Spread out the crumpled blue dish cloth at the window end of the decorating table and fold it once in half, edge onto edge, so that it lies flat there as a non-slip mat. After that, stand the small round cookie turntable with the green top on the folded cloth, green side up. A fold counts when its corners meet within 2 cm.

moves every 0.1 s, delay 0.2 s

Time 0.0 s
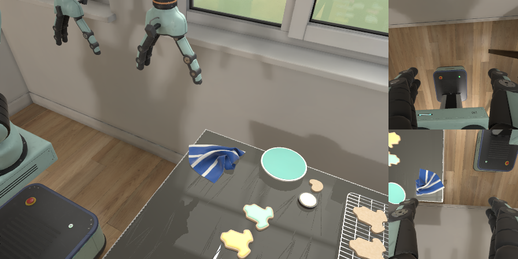C542 R481607436500600500413500549152t500408677i515590678m485590678e409526385 L389626515500600500587500451152t500592677i515409678m485409678e308533487

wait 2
Le504498491
Le506497486
Le507497485
Le506497486
Le507498486
Le507498486
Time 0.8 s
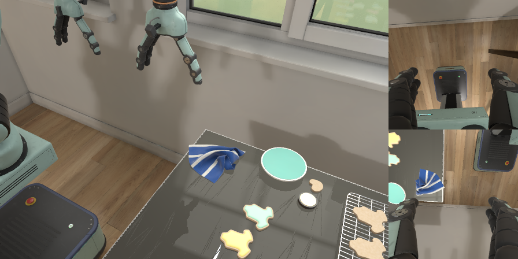C542 R481607436500600500413500549152t500408677i515590678m485590678e409526385 L389626515500600500587500451152t500592677i515409678m485409678e310532481

Le507499486
Le507499486
Le508500486
Le508500485
R500500500t500502500i500498500m500498500 L501500499t500497500i500503500m500503500e506500486
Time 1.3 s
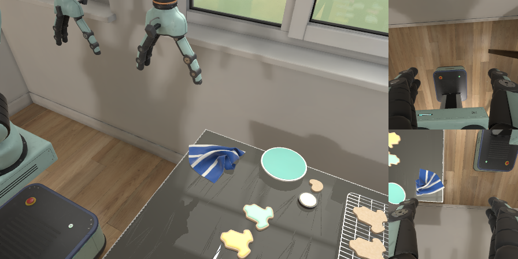C542 R481607436500600500413500549152t500408677i515590678m485590678e409526385 L389626515500600500587500451152t500592677i515409678m485409678e314531474

R501502499500501500500t500506500i500494500m500494500 L504500494501501498500t500494500i500506500m500506500e502499489
R503504496500503500500t500509500i500491500m500491500 L508500489502503496500t500491500i500509500m500509500
R506507493500505500500t500510500i500490500m500490500 L514499481503506494500t500490500i500509500m500509500
R508510490500507500500t500509500i500491500m500491500 L520499472504508492500t500490500i500510500m500510500
R510514488500509500500t500508499i500490499m500490499 L525500466505510490500t500492500i500510500m500510500
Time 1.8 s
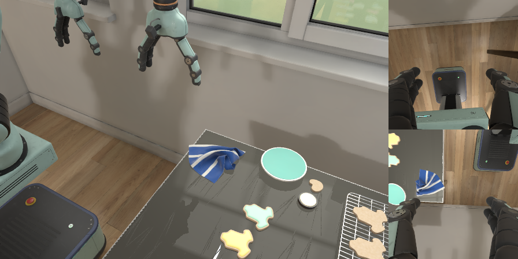C542 R482609435500600500414500552143t500416677i515582679m485582679e409527385 L391626512504600502586498448143t500584677i515418678m485418678e314530468

R511515487500510500500t500506499i500490499m500490499 L528500462506511488500t500494500i500510500m500510500
R512515487500510500500t500506500i500490500m500490500 L529500461506511487500t500495500i500510500m500510500
R512516486500510500500t500507500i500490500m500490500 L529500461505511487500t500494500i500511500m500511500
R511515487501510500500t500508500i500489500m500489500 L529500461505512487500t500493500i500511500m500511500
R511515487501510500500t500508500i500489500m500489500 L529500461506512487500t500492500i500511500m500511500
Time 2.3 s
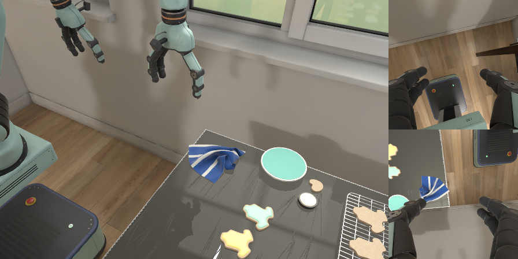C542 R488617428500600500425500567112t500429677i515564678m485564678e413528385 L407626491527596509571487431112t500571677i515436678m485436678e310527459

R511515486500510500500t500508500i500489500m500489500 L529500461506511487500t500492500i500511500m500511500
R512516486500510499500t500508500i500489500m500489500 L529501461505511487500t500492500i500511500m500511500
R512515487500510499500t500509500i500488500m500488500 L529502462505512487500t500492500i500511500m500511500
R511516487500510500500t500509500i500488500m500488500 L529502462506512487500t500491500i500511500m500511500
R512517487500510500500t500509500i500488500m500488500 L529503462506511487500t500491500i500512500m500512500
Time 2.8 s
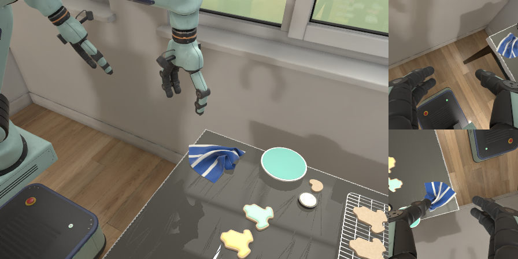C542 R494625420500600501439499579082t500442677i515547678m485547678e416531385 L424626470550586510551480416083t500559677i515452678m485452678e311526451

R512519486500510500500t500509500i500489500m500489500 L529505462505511487500t500491500i500512500m500512500
R511520487500509500500t500510500i500489500m500489500 L529506462505512487500t500490500i500506500m500506500
R511521487500509500500t500511500i500494500m500494500 L529507463506511487500t500490500i500505500m500505500
R512522486500510499500t500511500i500495500m500495500 L529508463506511487500t500489500i500504500m500504500
R512522486500510499500t500511500i500496500m500496500 L529509463506511487500t500489500
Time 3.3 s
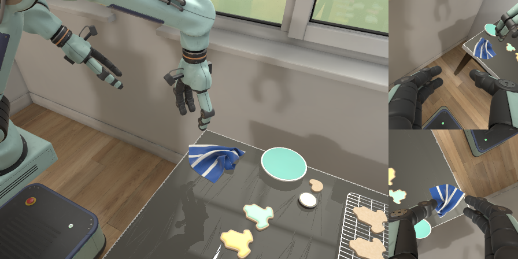C542 R500635414499600501454499589051t500457677i515531678m485531678e422534386 L439628450569572506528481406055t500544677i515466678m485466678e317530442

R511522487500510500500t500511500 L529509463505512487500t500496499i500504499m500504499
R511522487500510500500t500503499i500496499m500496499 L530509463505512487500t500498500i500501500m500501500
R512522487500510500500t500501500i500499500m500499500 L531509463506512487500t500497500e524520481
R511522487500510500500t500502500 L530509463506511487500e524523478
R511522487500510499500t500505499i500497499m500497499 L530508464506511487500e524525481
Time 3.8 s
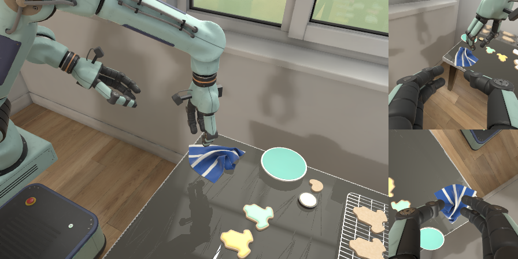C542 R507647406499600501471499596035t500468676i515526678m485526678e429539387 L455633430584554496504487401042t500535677i515470678m485470678e328538433

R511522487500509499500t500500501i500500501m500500501 L529509466505511488500e524526484
R510519489500508500500t500499500i500501500m500501500 L526508469504510489500
R508516490500507500500t500501500 L522507474504508491500
R505511494500505499500t500502500 L516505482503506493500
R503505496500503499500 L509502490502504495500
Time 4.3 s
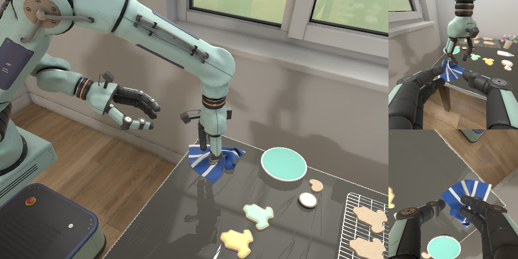C542 R512657400499600501486499599033t500470677i515526678m485526678e436545387 L469636413591539485485497401040t500532677i515469678m485469678e340551424

L504501496
R501501500500501500500 L501500499
R500500500
hold
hold
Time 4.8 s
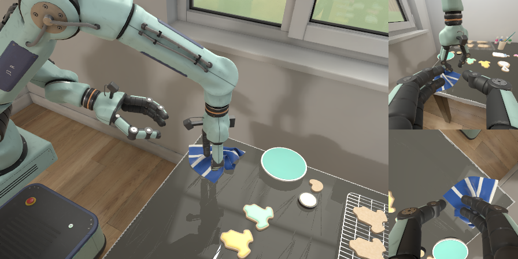C542 R513660399500600501490499600032t500472677i515527678m485527678e437546386 L472637409592534482481500402040t500532677i515469678m485469678e342554423

R500505501
R500512501
R500519501
R501522501
R500520501
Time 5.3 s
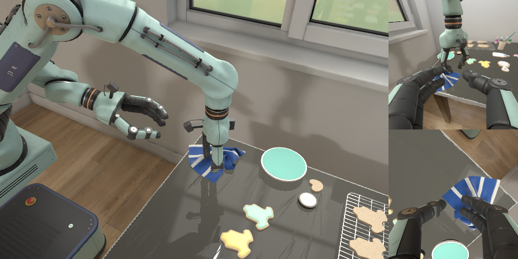C542 R513664399500600501490499600032t500472677i515527678m485527678e439548387 L472637409592534482481500402040t500532677i515469678m485469678e342554423

R500516501501499500500
R500511500
R500508500500500500500
R499504501
hold
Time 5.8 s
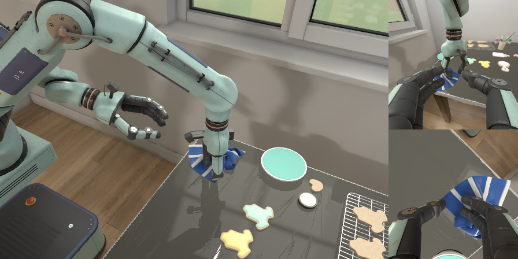C542 R514672399500600502490498599032t500472677i515527678m485527678e442551387 L472637409592534482481500402040t500532677i515469678m485469678e342554423

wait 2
R500500500
R500501500
R500502500
R500503500
R500503500
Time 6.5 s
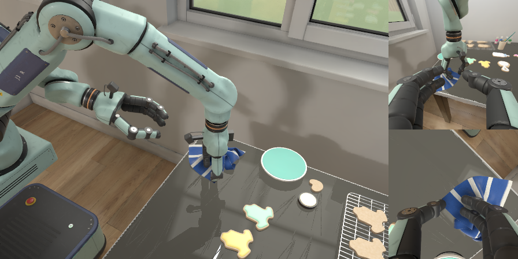C542 R513673400500600502490498599032t500472677i515527678m485527678e442552387 L472637409592534482481500402040t500532677i515469678m485469678e342554423

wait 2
Rt500501500i500499500m500499500
Rt500505500i500496500m500496500
R500502501
Rt500504500i500496500m500496500
R499502501t500504500i500496500m500496500
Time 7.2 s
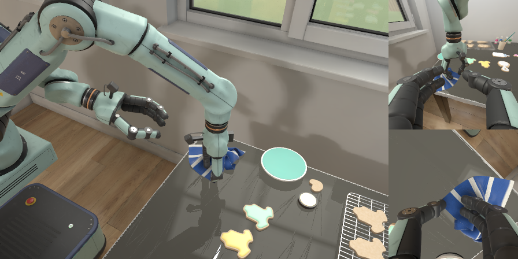C542 R514674399500600501490499599027t500475676i515525678m485525678e443552387 L472637409592534482481500402040t500532677i515469678m485469678e342554423

Rt500504500i500496500m500496500
R499502500t500504500i500496500m500496500
Rt500504500i500496500m500496500
R500503501i500496500m500496500
Rt500503500i500496500m500496500
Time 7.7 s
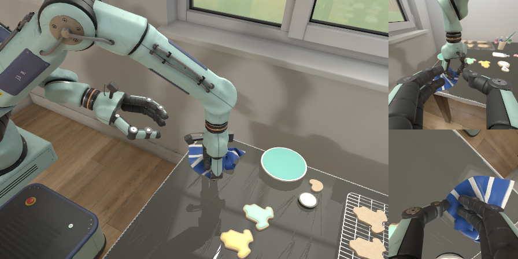C542 R513674399500600501490499599015t500481676i515519678m485519678e443552387 L472637409592534482481500402040t500532677i515469678m485469678e342554423

Rt500503501i500496501m500496501
R499503500t500503501i500496500m500496500
Rt500503501i500495500m500495500
R499503500t500504500i500495500m500495500
Rt500504500i500495500m500495500
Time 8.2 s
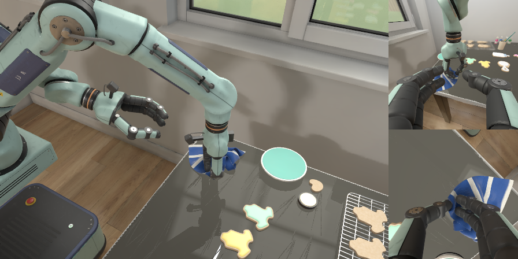C542 R514674399500600501490499599003t500487676i515512678m485512678e443552387 L472637409592534482481500402040t500532677i515469678m485469678e342554423

Rt500504500i500495500m500495500
Rt500504500i500495500m500495500
Rt500504500i500495500m500495500
Rt500503499i500497499m500496499
Rt500513494i500490495m500489495
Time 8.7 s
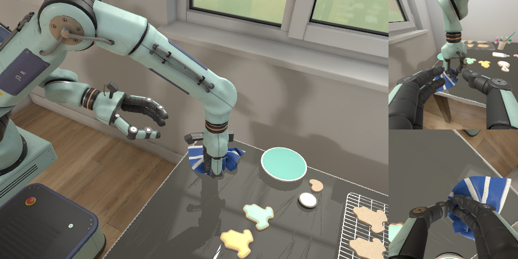C542 R514673400500600502490498599000t500490677i515507679m485508679e442552387 L472637409592534482481500402040t500532677i515469678m485469678e342554423

R499503500t500521490i500483492m500483492
Rt500523488i500482491m500481491
Ri500482491
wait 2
R499500500
R499496500
R500489500
R500481500
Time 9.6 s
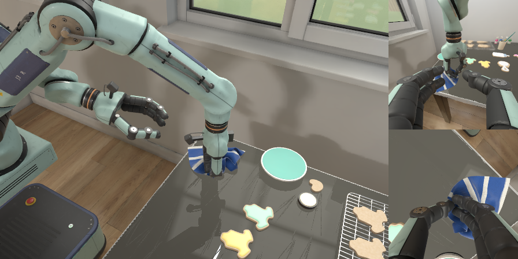C542 R513673400500600502490498599000t500491677i515506678m485507679e442552387 L472637409592534482481500402040t500532677i515469678m485469678e342554423

R500475501500499500500
R500472502500497500500 L501500500
R501467504500494500500 L502500500
R502464506500492500500 L502501500
R503460508500489500500 L503501499
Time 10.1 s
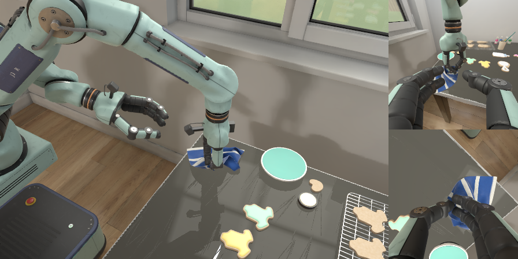C542 R513662400500600502487498599000t500491677i515506678m485507679e437546387 L473637409592534482481500402040t500532677i515469678m485469678e342554424

R504458510499487500500 L504501499
R504457510499486500500 L505501499
R504457511500485500500 L506501499
R504458511500484500500 L509502498
R504459512499484501500 L512503497
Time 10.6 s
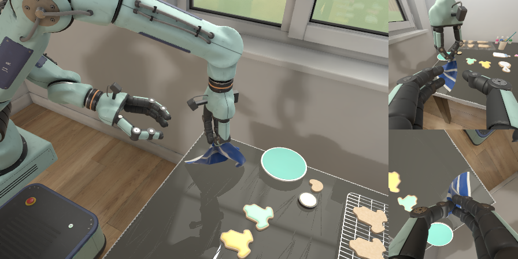C542 R515640405500600501466499594000t500491677i515506678m485507679e432542387 L475638408592534482481500402040t500532677i515469678m485469678e344556424

R505461513499483501500 L516505497
R505463513500482500500 L519505497e511516498
R504467512500484500500 L519505497e511516499
R503472509499486500500 L516504497e509514500
R503480507499490500500 L512503499e506510500
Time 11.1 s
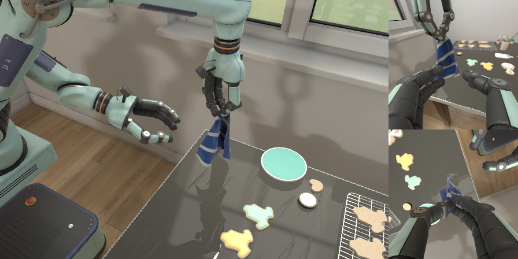C542 R518617412500600501436499577000t500491677i515506678m485507679e432541390 L484640406592534482480500402040t500532677i515469678m485469678e349563423

R502487505500494500500 L507502499
R500493503500497500500 L503501499
hold
R500500500
hold
